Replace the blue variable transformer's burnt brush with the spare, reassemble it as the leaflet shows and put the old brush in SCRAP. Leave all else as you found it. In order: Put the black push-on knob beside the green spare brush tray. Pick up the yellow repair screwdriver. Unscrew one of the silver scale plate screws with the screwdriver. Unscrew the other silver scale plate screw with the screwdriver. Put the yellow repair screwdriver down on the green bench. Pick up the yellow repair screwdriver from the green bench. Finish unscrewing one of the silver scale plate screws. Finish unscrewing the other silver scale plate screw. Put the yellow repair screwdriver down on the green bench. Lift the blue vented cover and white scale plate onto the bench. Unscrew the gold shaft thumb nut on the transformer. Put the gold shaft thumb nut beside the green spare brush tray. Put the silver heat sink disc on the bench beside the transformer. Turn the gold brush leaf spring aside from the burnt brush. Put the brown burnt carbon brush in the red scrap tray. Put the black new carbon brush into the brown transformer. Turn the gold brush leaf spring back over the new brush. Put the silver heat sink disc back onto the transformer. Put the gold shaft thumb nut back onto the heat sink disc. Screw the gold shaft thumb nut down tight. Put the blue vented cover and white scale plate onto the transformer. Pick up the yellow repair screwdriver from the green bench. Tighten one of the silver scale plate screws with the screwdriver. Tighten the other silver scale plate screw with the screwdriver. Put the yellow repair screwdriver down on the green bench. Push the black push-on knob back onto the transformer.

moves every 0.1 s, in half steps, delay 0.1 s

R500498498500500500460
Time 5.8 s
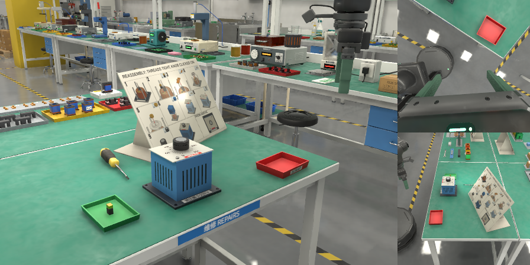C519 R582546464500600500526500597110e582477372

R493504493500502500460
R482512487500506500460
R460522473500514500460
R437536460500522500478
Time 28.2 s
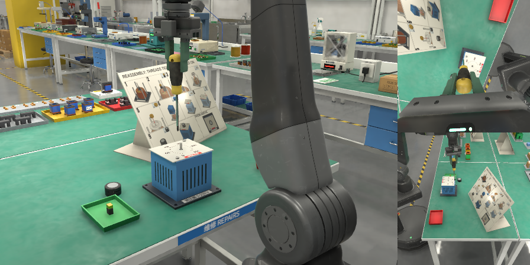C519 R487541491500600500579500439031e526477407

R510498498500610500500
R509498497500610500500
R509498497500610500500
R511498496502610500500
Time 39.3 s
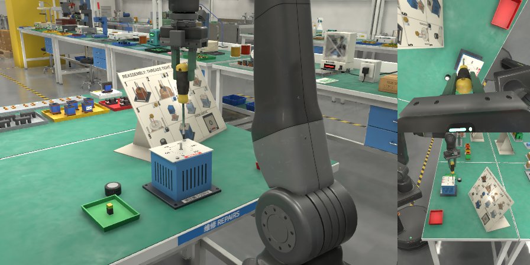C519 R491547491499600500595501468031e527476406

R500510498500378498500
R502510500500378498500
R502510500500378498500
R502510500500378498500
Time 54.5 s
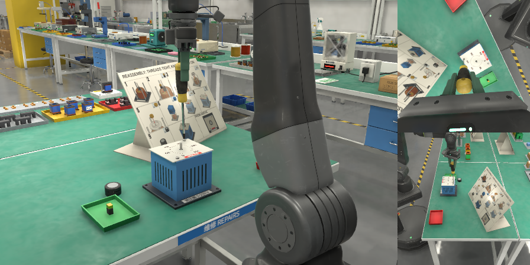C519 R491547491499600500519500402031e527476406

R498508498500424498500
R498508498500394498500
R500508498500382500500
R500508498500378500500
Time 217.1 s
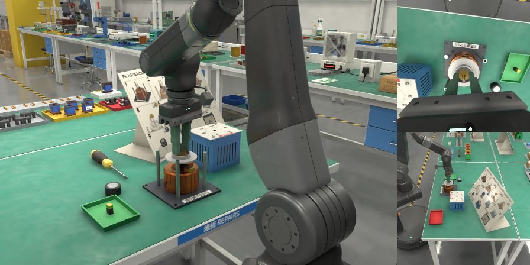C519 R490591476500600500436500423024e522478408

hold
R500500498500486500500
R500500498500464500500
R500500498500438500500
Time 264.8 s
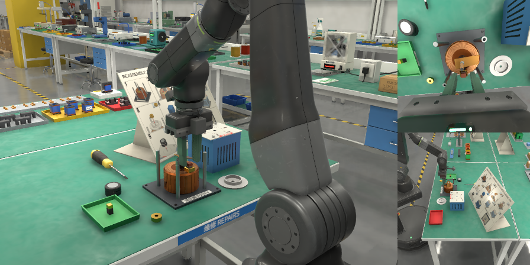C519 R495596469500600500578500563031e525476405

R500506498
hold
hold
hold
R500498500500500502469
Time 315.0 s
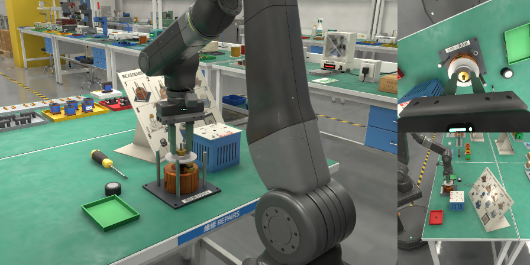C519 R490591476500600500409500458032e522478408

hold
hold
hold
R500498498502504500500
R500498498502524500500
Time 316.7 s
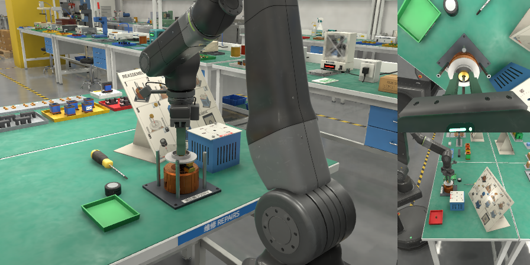C519 R490591476500600500510500599024e522478408

R500496500500610500500
R500498500500610500500
R500498500502612500500
R500498500502612500500
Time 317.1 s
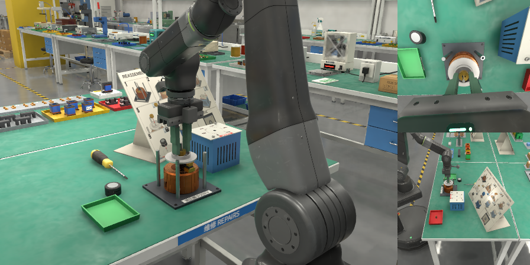C519 R490591475500600500580500560024e522478408

R500498500500612500500
R500498500500612500500
R500498500502612500500
R500498500502612500500
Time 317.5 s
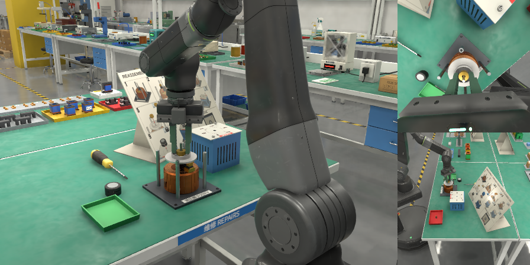C519 R490591475500600500598500480024e522478408

R500498500500610500500
R502498500500610500500
R502498500502612500500
R502498500500612500500
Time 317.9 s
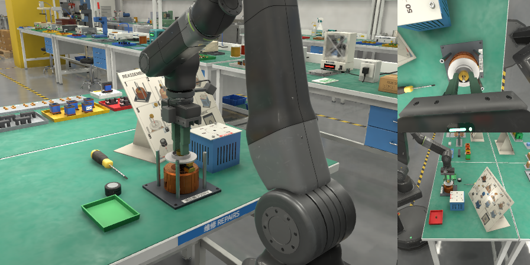C519 R489591476500600500552500415024e522478408

R502498500500612500500
R502498498502612500500
R502498498500608500500
R502498498500588500500
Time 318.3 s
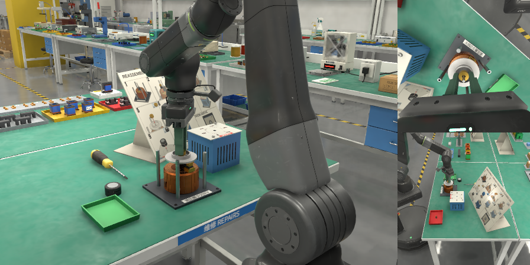C519 R489591476500600500472500404024e522478408

R502498498500564500500
R502498498500534500500
hold
R502498498500502500500
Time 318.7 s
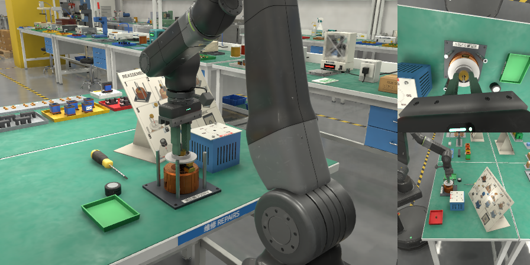C519 R490591476500600500437500422024e522478408

hold
hold
R502496498500498500510
R502496498500498500508
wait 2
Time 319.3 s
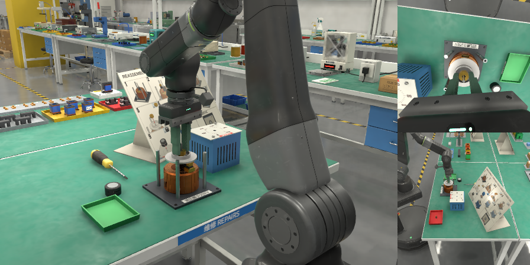C519 R490591476500600500437500423024e522478408

R500498498500496500500
R500500498500478500500
R500500498500452500500
R500500498500422500500
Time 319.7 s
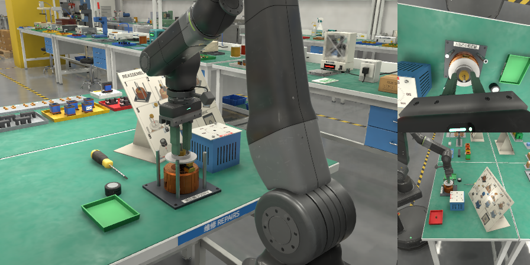C519 R490590476500600500442500419032e522478408

R500500498500400500500
R500498498502392500500
R500498498502390500500
R500498498500388498500
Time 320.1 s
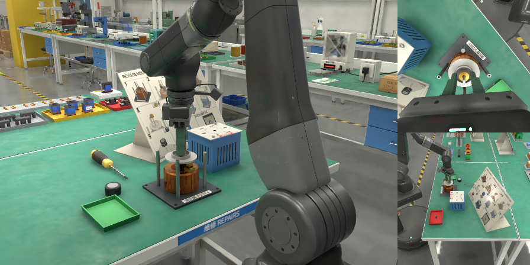C519 R490591476500600500506500400032e522478408

R500500498500388498500
R500500498500388500500
R500498498500388500500
R500498498500390500500
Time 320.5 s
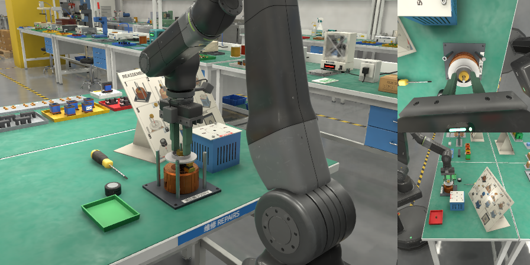C519 R490591476500600500578500438032e522478408

R500498498500390500500
R500500498500388500500
R500500498500388500500
R500500498500388500500
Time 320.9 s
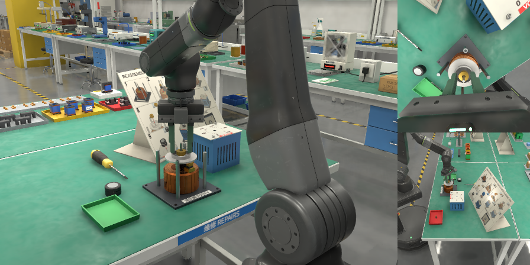C519 R490591476500600500599500516032e522478408

R500498498500388500500
R500498498502390500500
R500498498502390500500
R500498498500388498500
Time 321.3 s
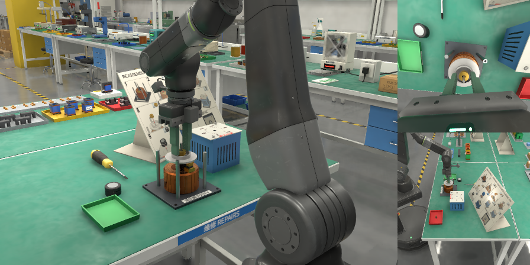C519 R490591476499600500555500584032e522478408

R500500500500388498500
R500500500500388500500
R502498498500390500500
R502498498502390500500
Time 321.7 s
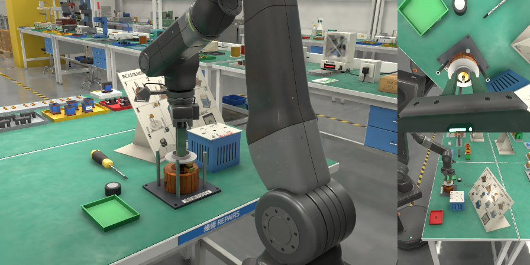C519 R489591476500600500475500597032e522478408

R500498498502388500500
R500498498500388500500
R500500498500388500500
R500500498500390500500
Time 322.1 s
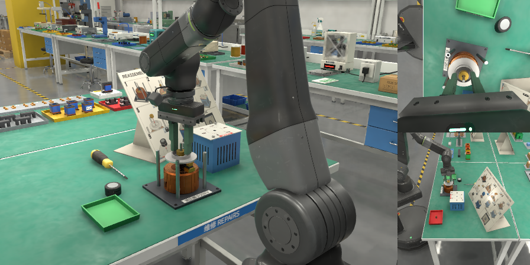C519 R490590476500600500411500547032e522478408

R500498498500394500500
R500498498500412500500
R500500498500436500500
R500500498502464500500
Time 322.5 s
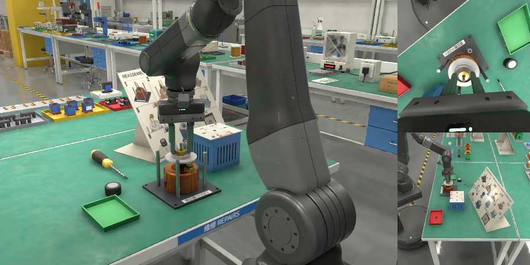C519 R490591476500600500404500473032e522478408

hold
hold
hold
R500498498500500500468
hold
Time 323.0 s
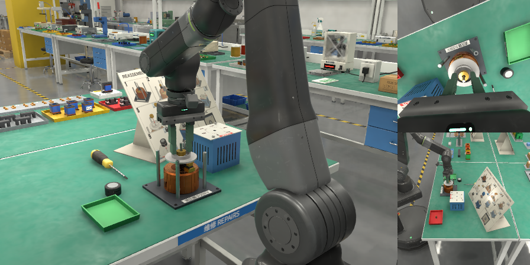C519 R490591476500600500409500458032e522478408

hold
hold
hold
hold
R500498498500514500500
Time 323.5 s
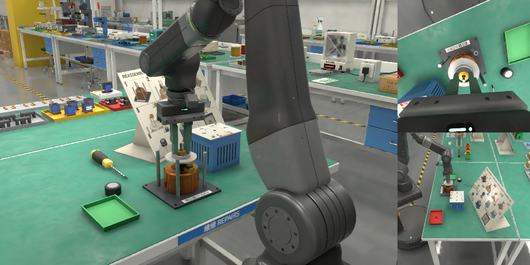C519 R490591476500600500409500458022e522478408

R500498498500536500500
R500498498500562500500
R500498498498590500500
R500498498498606500500
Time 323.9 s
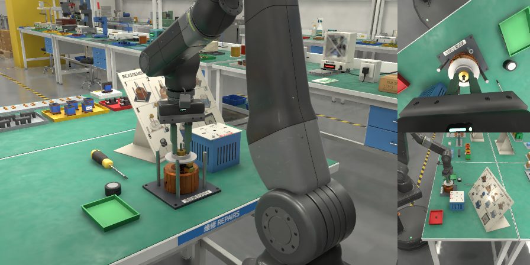C519 R490591476500600500402500482022e522478408

R500498498500610500500
R500498498500610500500
R500498498500612500500
R500498498500612500500
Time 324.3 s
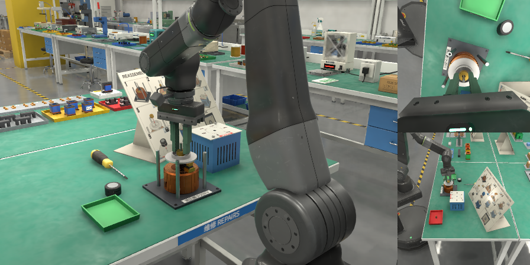C519 R490591476500600500419500559022e522478408

R500498498500612500500
R500498498500612500500
R500498498500612500500
R500498498500610500500
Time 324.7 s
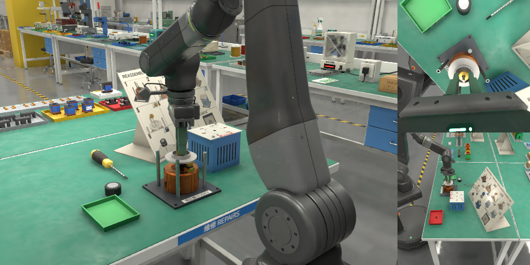C519 R490591476500600500490500599022e522478408

R500498498500610500500
R500498498500612500500
R500498498500612500500
R500498498500612500500
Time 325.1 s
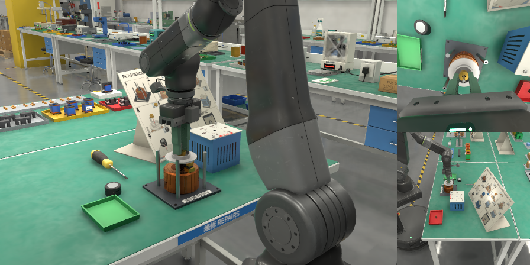C519 R490591476500600500566500575022e522478408

R500498498500612500500
R500498498500612500500
R500498500500610500500
R500498498500610500500
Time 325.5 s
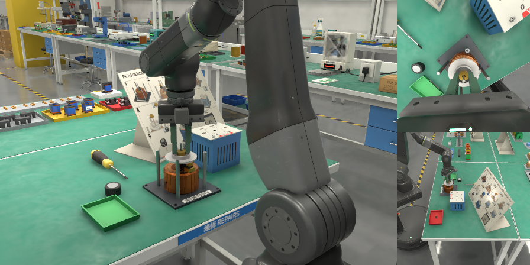C519 R490591476500600500600500501022e522478408

R500498498500612500500
R500498498500612500500
R500498498500612500500
R500498498500612500500
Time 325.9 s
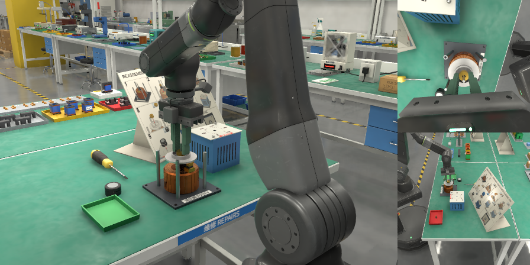C519 R490591476500600500568500427022e522478408

R500498498500612500500
R500498498500610500500
R500498498500610500500
R500498498500600500500
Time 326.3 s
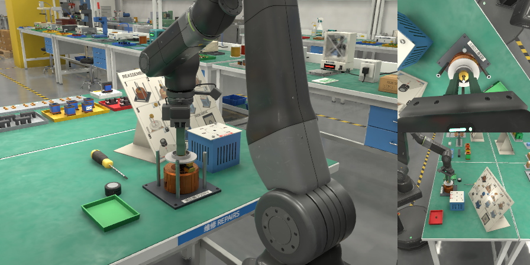C519 R490591476500600500492500400022e522478408

R500498498500578500500
R500498498500548500500
R500498498500522500500
hold
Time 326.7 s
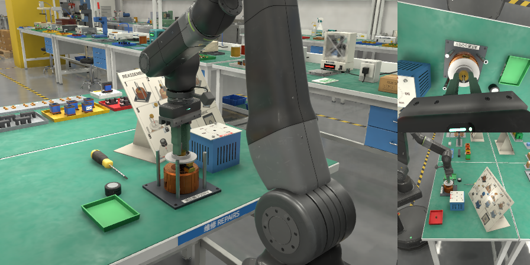C519 R490591476500600500439500421022e522478408

hold
R500498498500500500510
hold
hold
hold
